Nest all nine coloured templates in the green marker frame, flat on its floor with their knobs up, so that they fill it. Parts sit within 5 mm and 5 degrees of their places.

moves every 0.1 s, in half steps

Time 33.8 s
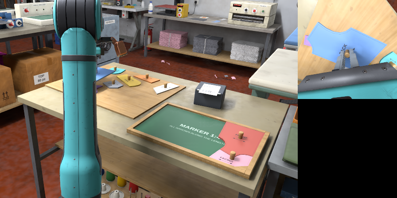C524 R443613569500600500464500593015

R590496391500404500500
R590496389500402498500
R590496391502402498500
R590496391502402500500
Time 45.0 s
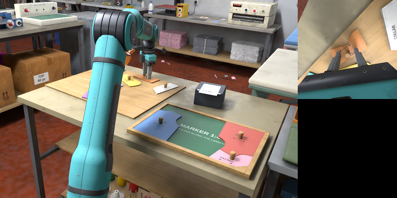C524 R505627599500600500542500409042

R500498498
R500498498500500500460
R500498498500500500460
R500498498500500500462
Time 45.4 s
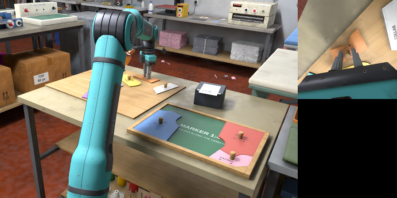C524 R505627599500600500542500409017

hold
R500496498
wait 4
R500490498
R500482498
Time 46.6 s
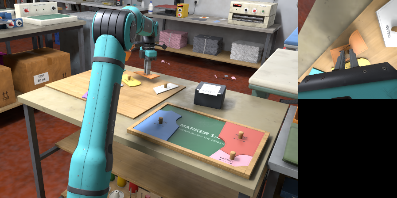C524 R505620598500600500542500409014

R510452469500526500500
R517470451500542498500
R526484426500564498500
R531492408500580500500
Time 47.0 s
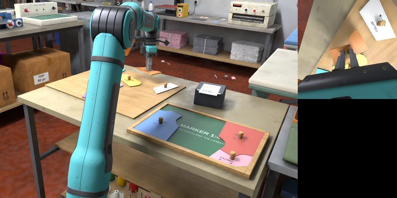C524 R507614592500600500522500403014

R536496396500592500500
R538496390500598500500
R538496386500600500500
R540496386500602500500
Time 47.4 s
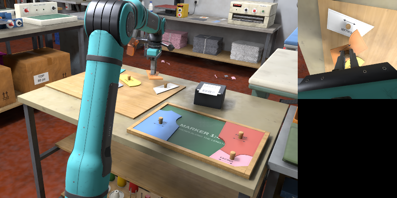C524 R513614575500600500468500405014

R538498386500602500500
R540498386500602498500
R538498386500602498500
R540496386500602498500
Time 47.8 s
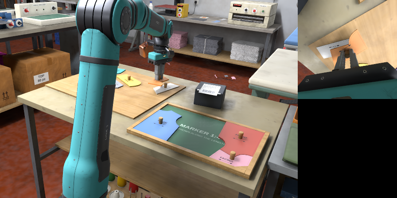C524 R520614556500600500421500439014

R538496386500602500500
R538496386500602500500
R538498386500602500500
R538498386498602498500
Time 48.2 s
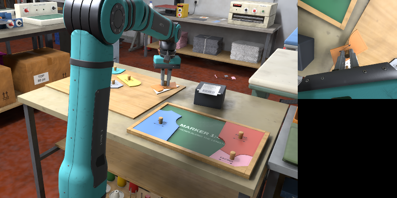C524 R526613538499600500400499493014

R540498386498602498500
R538498386498600498500
R536496390500596498500
R533498398500590498500
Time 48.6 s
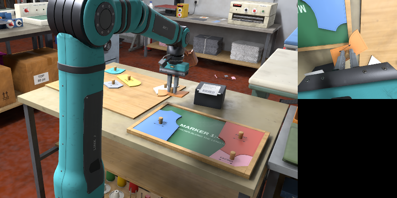C524 R532614519499600500413499549014

R527500414498576498500
R522506435498560500500
R514518457498538500500
R509530475500522500500
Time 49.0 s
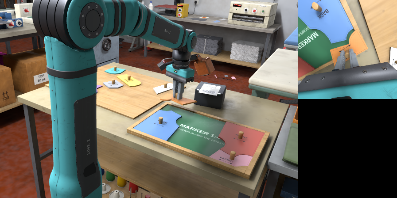C524 R536615507499600500438500578014

R501540488
R500542496
R498534498
R500520500
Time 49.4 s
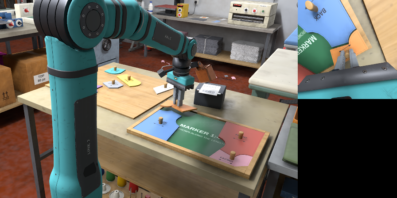C524 R537622506500600500441500581014

hold
hold
R498498498
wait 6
R500500498
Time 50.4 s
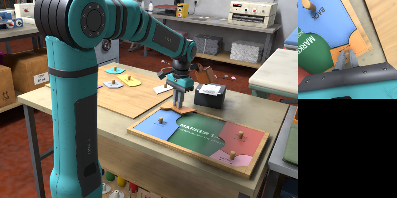C524 R537623506500600500441500581014

R502504498
R502506498
R500506498
R500506500
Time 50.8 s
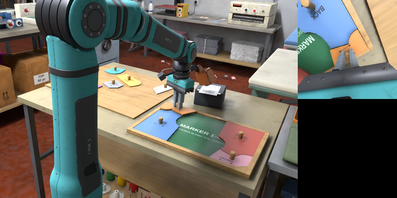C524 R537624506500600500441500581014

R498504500
R498504502
R498504502
R498504502
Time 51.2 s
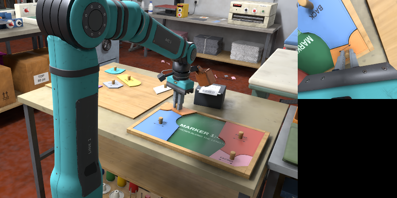C524 R537625506500600500441500581014

R498504500
R498504500
hold
hold
hold
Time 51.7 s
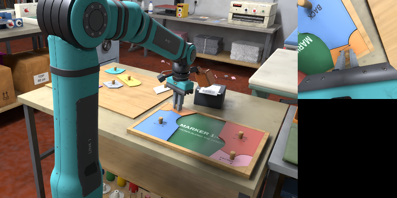C524 R537626506500600500441500581014

R500500500500500500528
hold
hold
hold
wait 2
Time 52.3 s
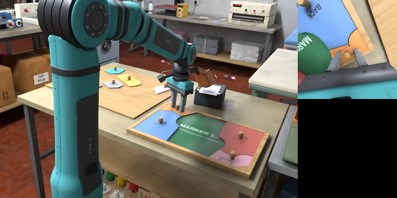C524 R537626506500600500441500581042

R498492498
R498484498
R498468500
R498454504500498500500
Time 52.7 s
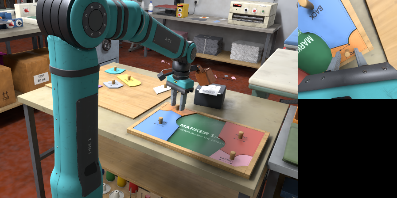C524 R537624506500600500441500581042

R497446520500494500500
R492446538500490500500
R488460571500484500500
R483474601500476500500
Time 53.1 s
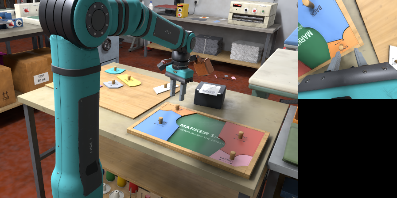C524 R536616514500600500436500577042

R481488631500470500500
R478494649500464500500
R475498660500464500500
R475502662500462500500
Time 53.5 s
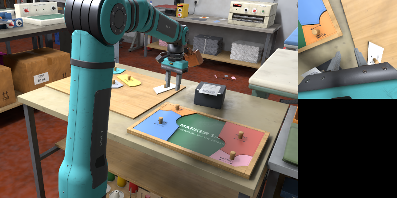C524 R533615538500600499422501563042

R475506658502464500500
R478510647502466500500
R481514623502472500500
R485514595502478502500
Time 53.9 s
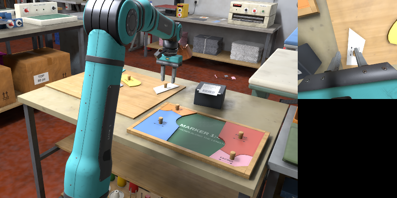C524 R529617562501600499412501547042

R489510561502486502500
R496504534502492502500
R497500514502496500500
hold
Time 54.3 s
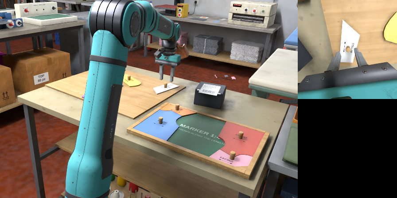C524 R528618568500600500409500542042

hold
R500498498
hold
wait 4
R498512500
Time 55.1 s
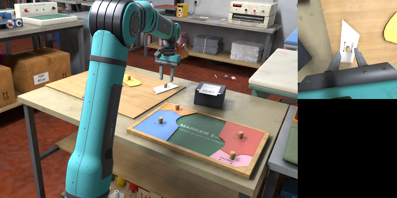C524 R528618568500600500409500542042

R498526500
R498536500
R498536500
R498530498
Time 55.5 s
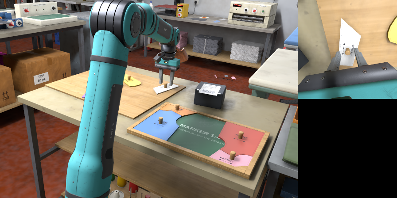C524 R528624568500600500409500542042

R498520498
R500510498
hold
hold
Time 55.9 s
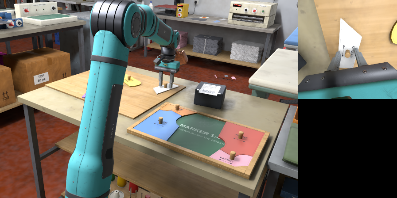C524 R528626568500600500409500542042

R500498498500500500460
R500498498500500500460
R500498498500500500466
hold
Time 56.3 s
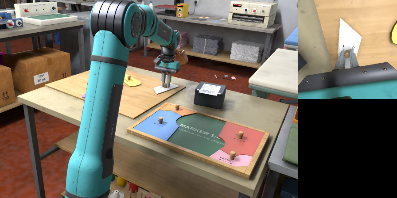C524 R528626568500600500409500542014

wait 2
R498486500
R498468500
R498434498
R500402496
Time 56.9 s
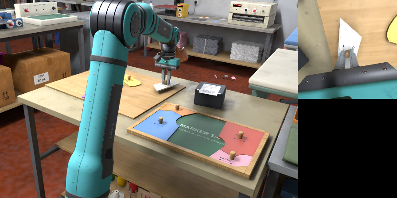C524 R528621568500600500409500542014

R503384490500504500500
R507386482500508500500
R518414457500520500500
R528444428500532500500
